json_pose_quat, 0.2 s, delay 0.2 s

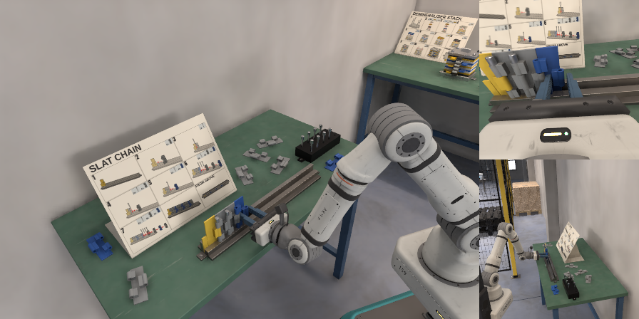R 580 -284 64, 43 -89 -12, -90 -44 -1, 30. Base. Camera 766 409 782, -20 -79 -58, -96 29 -6
{"arm": {"position": [0.580, -0.284, 0.064], "rotation": [0.350, 0.634, -0.399, 0.562], "gripper": 0.030}, "base": [0.000, 0.000, 0.000]}

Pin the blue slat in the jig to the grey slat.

{"arm": {"position": [0.555, -0.246, 0.081], "rotation": [0.366, 0.642, -0.389, 0.550]}}
